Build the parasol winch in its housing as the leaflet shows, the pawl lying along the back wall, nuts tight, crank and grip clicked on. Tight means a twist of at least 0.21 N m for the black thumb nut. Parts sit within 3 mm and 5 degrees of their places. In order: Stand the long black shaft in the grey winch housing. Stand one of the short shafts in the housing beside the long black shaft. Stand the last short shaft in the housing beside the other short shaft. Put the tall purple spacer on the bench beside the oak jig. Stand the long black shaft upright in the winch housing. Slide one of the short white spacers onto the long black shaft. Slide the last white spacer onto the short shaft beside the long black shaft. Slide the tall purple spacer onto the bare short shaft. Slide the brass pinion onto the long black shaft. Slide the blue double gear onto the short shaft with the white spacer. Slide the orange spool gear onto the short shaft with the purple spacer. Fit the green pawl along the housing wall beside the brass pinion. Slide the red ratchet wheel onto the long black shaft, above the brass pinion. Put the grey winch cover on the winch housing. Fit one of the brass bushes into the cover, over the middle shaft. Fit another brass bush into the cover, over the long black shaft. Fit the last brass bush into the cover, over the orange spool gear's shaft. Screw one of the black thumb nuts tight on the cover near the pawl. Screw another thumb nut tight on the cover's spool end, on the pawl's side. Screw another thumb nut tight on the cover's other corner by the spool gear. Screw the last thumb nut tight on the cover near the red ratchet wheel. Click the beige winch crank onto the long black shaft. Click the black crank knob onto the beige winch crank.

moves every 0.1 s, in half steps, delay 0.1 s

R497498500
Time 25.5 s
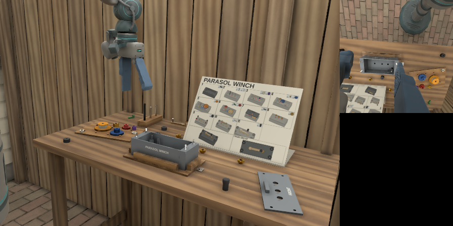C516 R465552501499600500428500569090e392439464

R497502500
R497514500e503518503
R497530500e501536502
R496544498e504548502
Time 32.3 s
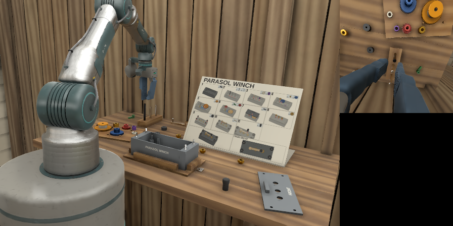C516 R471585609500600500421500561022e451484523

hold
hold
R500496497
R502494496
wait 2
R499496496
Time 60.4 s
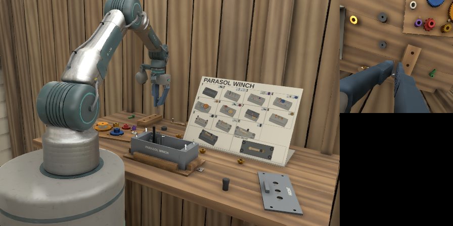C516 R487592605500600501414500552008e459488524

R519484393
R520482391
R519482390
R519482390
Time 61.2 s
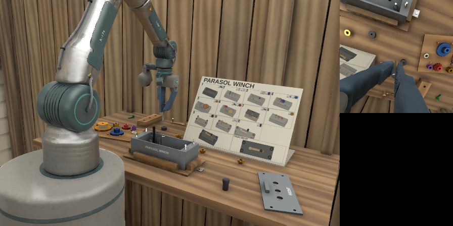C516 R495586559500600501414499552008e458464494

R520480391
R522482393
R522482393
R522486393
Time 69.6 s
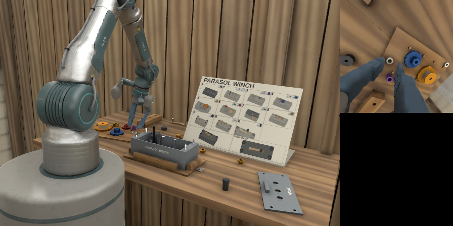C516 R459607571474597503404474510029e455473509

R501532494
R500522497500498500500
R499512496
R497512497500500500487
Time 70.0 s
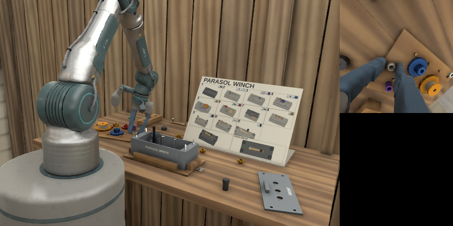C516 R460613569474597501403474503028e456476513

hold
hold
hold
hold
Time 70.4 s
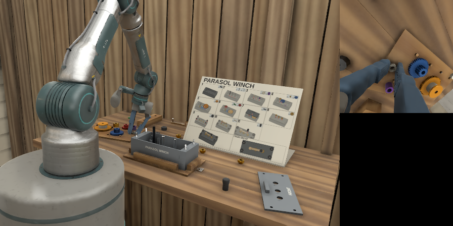C516 R460614569476597501403476503015e456476513

R496506498500500503500
hold
hold
hold
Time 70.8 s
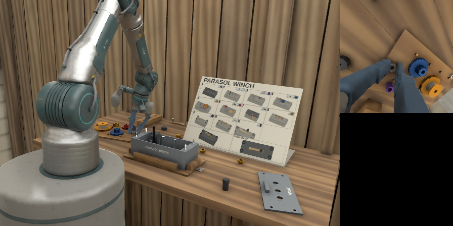C516 R460614569475597501403475503015e456476513

hold
R495504497
R495498497500500503514
R495496497
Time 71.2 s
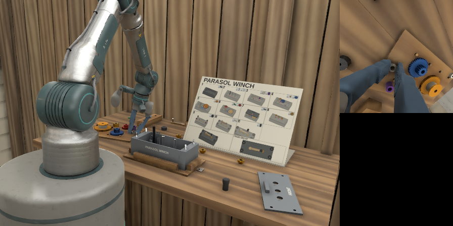C516 R460614569475597501403475503015e456476513

hold
hold
hold
hold
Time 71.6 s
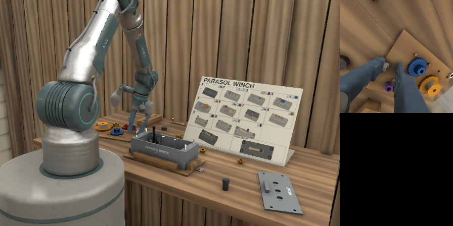C516 R459613569475597501403475503029e456476513

R499488498
R499476498
R498460501500494500500
R500454503500490500500
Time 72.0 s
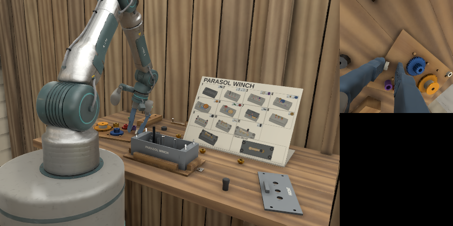C516 R459611569474597501403474503029e456475512

R499460506500490500500
R499474506500490500500
hold
hold
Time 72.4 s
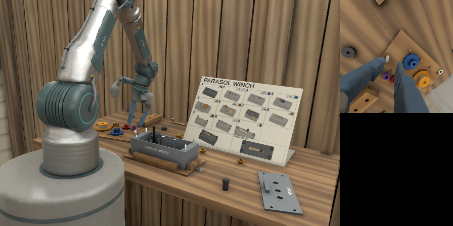C516 R459604571475597499403475496029e454472509

hold
hold
R500496497
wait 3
R499496506500490500500
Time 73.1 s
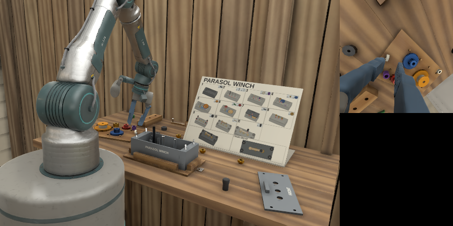C516 R459603571474597499403474495029e454472509

R497494515500480500500
R494492525500472500500
R495490529500468500500
R497490531500466500500
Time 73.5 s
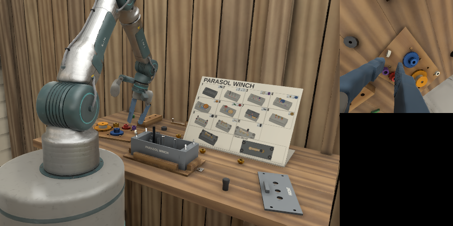C516 R459603575475597495405474483029e454474512

R495492529500466500500
R496492524500472500500
R498494514500482500500
R499494506501490502500
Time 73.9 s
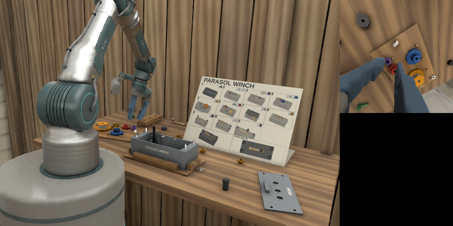C516 R458601581477597489412474461029e453478517

hold
hold
hold
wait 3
R502512493
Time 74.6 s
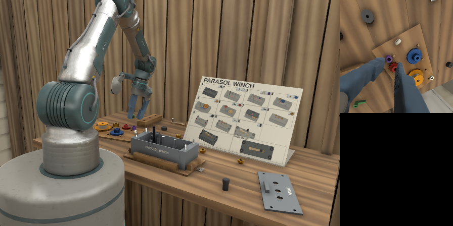C516 R458601582476596488414474457029e453479518

R505530491
R507544489
R505546491
R502536493502500499500
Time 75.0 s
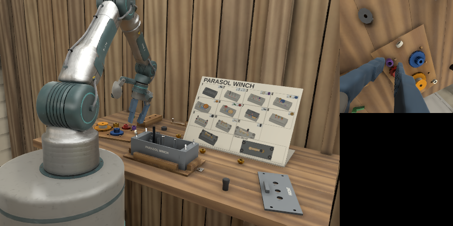C516 R459607581476596488414474457029e454481520

R500520497
R500506497
R500500497
hold
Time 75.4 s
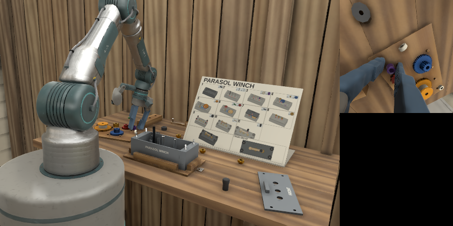C516 R459613581477597489414474457029e455484522

R500498497500500500486
hold
hold
hold
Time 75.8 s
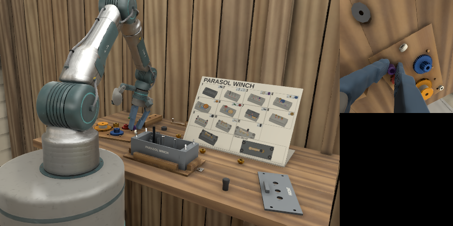C516 R459613581477597488414474457018e455484522

hold
R499496498500500500496
hold
hold
R500498497
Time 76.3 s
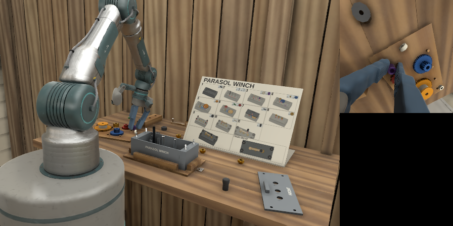C516 R459613581477597488414474457018e455484522

R500490497
R500476497
R504454486
R511436468500502500500
R519436447500504500500
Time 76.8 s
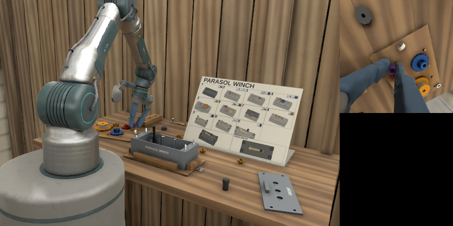C516 R459608580477597488414474457018e454481519

R528450423500506500500
R535464410498506501500
R537470406497506500500
R536472404497506500500
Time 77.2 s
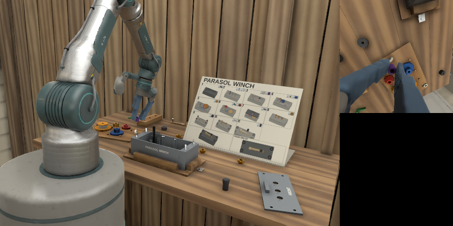C516 R465597565476597490412474460018e455470506

R535470403499506498500
R538470403499508498500
R538470403497508500500
R538470403497506500500
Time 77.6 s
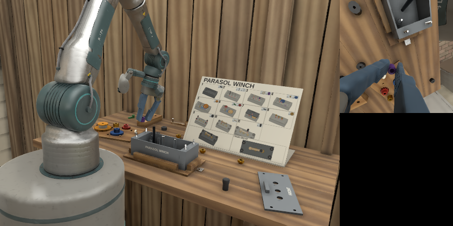C516 R473591545476597492410475465018e456462491

R536470404499506498500
R534472411499506498500
R531476421497504500500
R524482440497504500500
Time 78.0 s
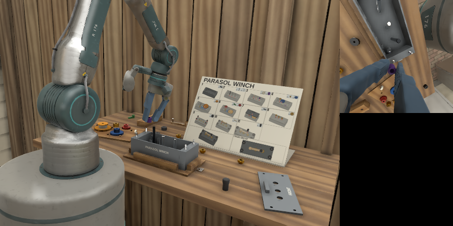C516 R480585525476597493408475470018e455456476

R514488460
R507492477
hold
hold
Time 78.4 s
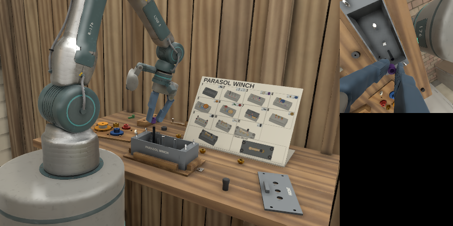C516 R484583516475597493408474472018e453454470

hold
hold
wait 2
R497498500
hold
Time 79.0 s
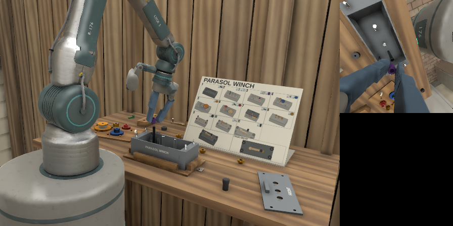C516 R484583516475597492408474472018e453454470

hold
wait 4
R502502490
R505508481
R507514477
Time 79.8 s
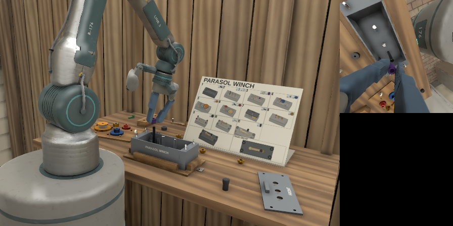C516 R484583515475597492408474472018e453454470

R507516479
R502516486
R498518494
R499518498
